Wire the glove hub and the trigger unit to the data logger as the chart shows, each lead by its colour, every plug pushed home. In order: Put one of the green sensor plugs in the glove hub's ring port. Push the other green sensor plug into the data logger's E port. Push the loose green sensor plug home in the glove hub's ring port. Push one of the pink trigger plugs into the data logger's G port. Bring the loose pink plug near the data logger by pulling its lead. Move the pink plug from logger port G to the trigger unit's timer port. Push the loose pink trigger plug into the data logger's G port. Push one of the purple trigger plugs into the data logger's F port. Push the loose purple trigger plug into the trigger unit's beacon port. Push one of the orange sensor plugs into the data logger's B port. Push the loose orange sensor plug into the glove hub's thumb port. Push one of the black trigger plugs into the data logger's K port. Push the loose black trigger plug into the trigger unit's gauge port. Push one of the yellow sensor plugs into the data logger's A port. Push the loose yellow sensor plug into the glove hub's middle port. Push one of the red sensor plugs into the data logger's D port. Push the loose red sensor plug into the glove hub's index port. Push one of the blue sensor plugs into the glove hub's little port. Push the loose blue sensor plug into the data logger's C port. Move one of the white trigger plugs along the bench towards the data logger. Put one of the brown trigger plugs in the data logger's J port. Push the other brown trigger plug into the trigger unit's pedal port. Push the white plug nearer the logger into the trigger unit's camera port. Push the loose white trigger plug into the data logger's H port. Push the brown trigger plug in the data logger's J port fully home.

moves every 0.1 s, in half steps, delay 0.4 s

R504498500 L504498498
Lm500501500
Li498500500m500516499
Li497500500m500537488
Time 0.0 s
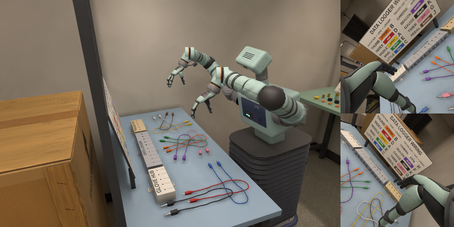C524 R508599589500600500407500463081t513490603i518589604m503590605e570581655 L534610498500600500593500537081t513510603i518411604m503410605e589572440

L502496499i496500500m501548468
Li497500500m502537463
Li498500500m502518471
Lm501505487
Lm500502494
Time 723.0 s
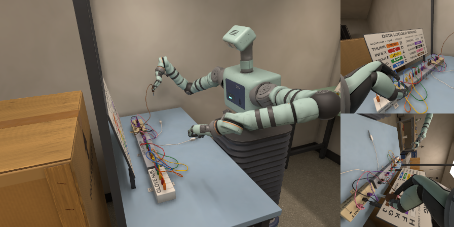C524 R466613608440579486522499402003t513527604i513548606m505538553e533628650 L521619459483577561598520502016t513481605i513440605m505464562e620571415

R452558498501498502500e481524449
R452558498502498504500
R453560496502498504500
R454558497501498502500
R456556499501498502500
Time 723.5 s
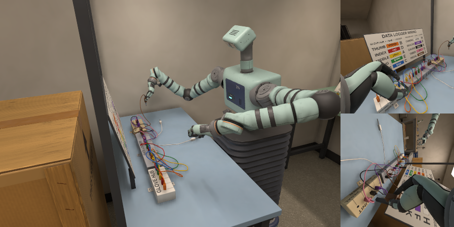C524 R452631608440578483525499403003t513527604i513548606m505538553e529636638 L521619459483577561598521502016t513481605i513440605m505464562e620571415

R462548498
R471536497501500502500
R482522494
R491510495
hold
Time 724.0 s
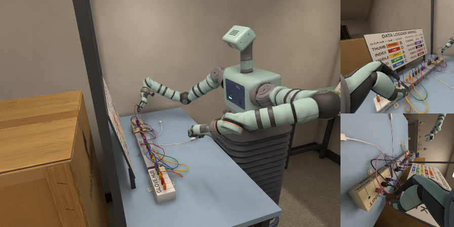C524 R439647608439577482528500404003t513527604i513548606m505538553e524636628 L521619459483577561598520502016t513481605i513440605m505464562e620571415

hold
hold
hold
hold
hold
hold
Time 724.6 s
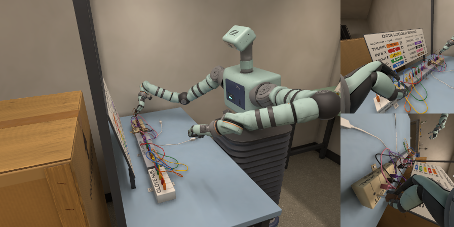C524 R436651607439577482528500404003t513527604i513548606m505538553e522636626 L521619459483577561598520502016t513481605i513440605m505464562e620571415

R503500503498500501500
R504502505494500500500
R503504503493500499500
R503506503493500499500
R501504502
R499504498498500501500
R498504496
R498504496
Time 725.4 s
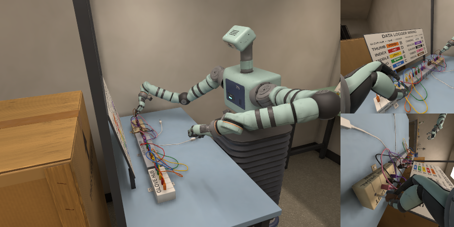C524 R436652607439576479528496404003t513527604i513548606m505538553e523636626 L521619459483577561598521502016t513481605i513440605m505464562e620571415

R502504499i505475488
R504506500
R503504501
hold
hold
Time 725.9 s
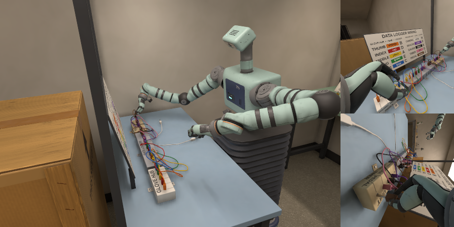C524 R436654607439576478528495404003t513527604i513548606m505538553e523637626 L521619459483577561598521502016t513481605i513440605m505464562e620571415

hold
hold
hold
hold
R503502501t504532484i507467480
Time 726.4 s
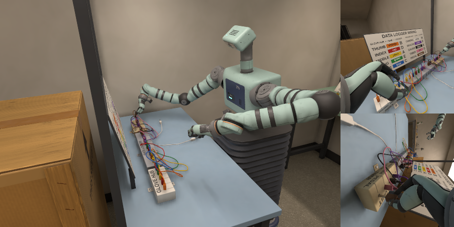C524 R436655607439576478528495404003t513527604i513548606m505538553e523637625 L521619459483577561598521502016t513481605i513440605m505464562e620571415

R503508501t504534483i508465478
R501512502t504534482i508465477
R501514502i508465477
R499518503
R498520505
R500520504
R502524504
R500526504
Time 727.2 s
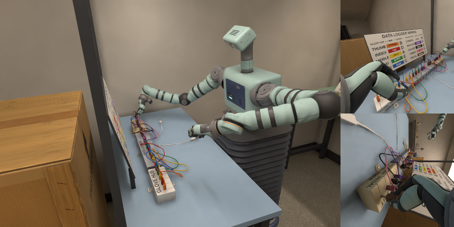C524 R436658607439576477528494404003t512527604i513548606m505538553e523637625 L521619459482577561598521502016t513481605i513440605m505464562e620571415

R497522503
R497516503
R500512504
hold
hold
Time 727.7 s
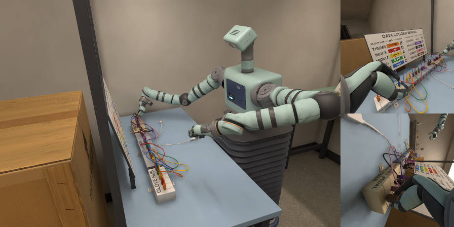C524 R436661607439575477528494404003t510528604i513548606m506538553e523638624 L521619459482577561598521502016t513481605i513440605m505464562e620571414

R500508504e499504492
R500504504e499504492
R501498502e501502497
R503492501e502500499
R503490501t506535482i508464477
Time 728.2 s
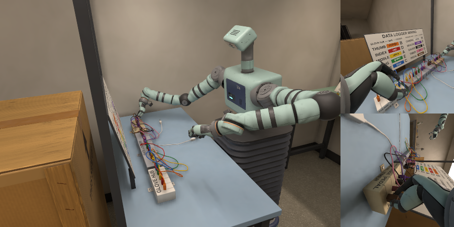C524 R436662607438575477528494404003t510528604i513548606m506538552e523638624 L521619459482577561598521502016t513481605i513440605m505464562e619571414

R503488501
hold
hold
Rt505536481i508463476
hold
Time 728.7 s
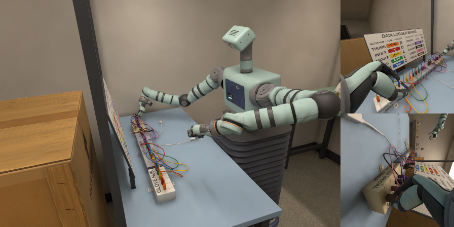C524 R436661607439576477528494404003t512527604i514548606m506538552e523638624 L521619459483577561598520502016t513481605i513440605m505464562e620571415

hold
hold
hold
Rt504533483i507465479m500500501
Rt501517493i503482491m500500503
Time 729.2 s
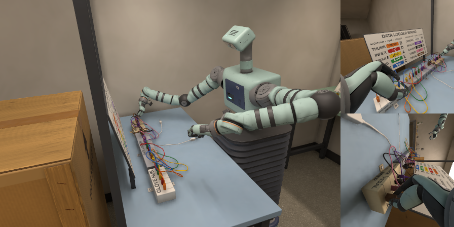C524 R436661607439576477528494404003t513528604i514548606m506538552e523638624 L521618459483577561598520502016t513481605i513440605m505464562e620570415

R504492500t500499499i500503498m500499507
Rt499492500i498511499
Rt498491500i497512499m500500506
Rt499491500i498511499m499500507
Rt499496500i498508499m499500507
Rt500499500
Ri498505501m500501503
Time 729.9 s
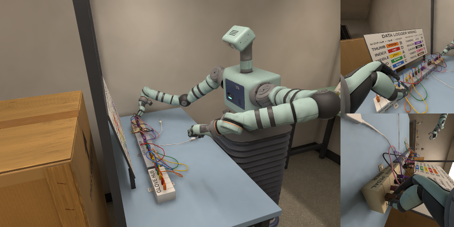C524 R436660607439576478528494404008t513524604i514554605m506537558e523638624 L521618459483577561598521502016t513481605i513440605m505464562e620570415

Rm500501501
Rt500501500m500501500
R501496497i499504501
R504490498m500501499
R509482501m500500499
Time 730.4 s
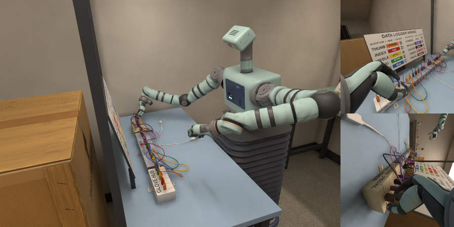C524 R436660607439576478528495404017t512518604i512560604m505537566e523638624 L521618459483577561598521502016t513481605i513440605m505464562e620571415

R519470503
R529458508i500501501m500500498
R541450505500500496500i500500501m500500498
R549448493502500488500i500499500
R560454471506498478500i500497500m500499499
R570462450510494468500
